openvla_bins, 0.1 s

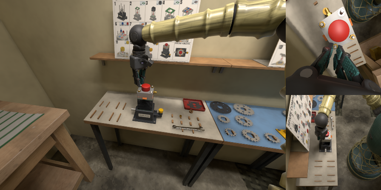R -21 -74 612, -1 82 57, -84 30 -46, 12. Camera 509, 0 -82 -57

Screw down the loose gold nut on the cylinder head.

130 128 129 128 150 143 1
